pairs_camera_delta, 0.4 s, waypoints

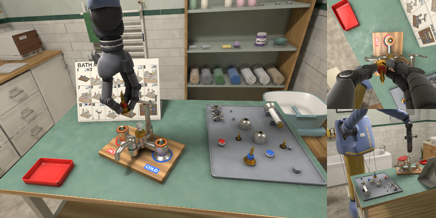R -129 -13 604, 4 83 55, 57 -47 67, 19, tips 0 -21 176, 15 20 178, -15 21 178. Base. Camera 552, -6 -84 -54

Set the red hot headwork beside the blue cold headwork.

position x=+118 y=+51 z=-67 rotation rx=-0.6 ry=-1.6 rz=-1.8 grip=-15 thumb thumb_x=+0 thumb_y=+14 thumb_z=-5 index index_x=+0 index_y=-11 index_z=-4 middle middle_x=+0 middle_y=-12 middle_z=-4 | base forward=+0 left=+0 turn_left=+0.0
